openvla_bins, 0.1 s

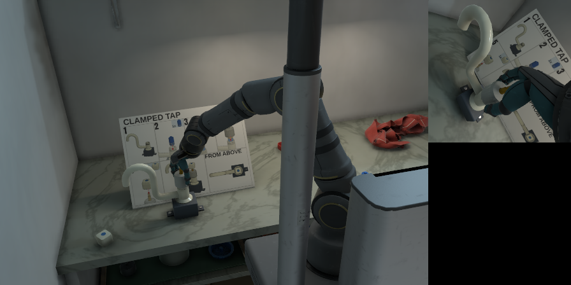R -98 106 1136, 7 90 44, -56 -33 76, 52, tips 13 7 104, 20 71 106, 5 72 106. Base. Camera 742, -6 -89 -46

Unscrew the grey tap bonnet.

128 128 129 131 165 146 163 128 128 128 128 128 128 128 128 128 128 128 128
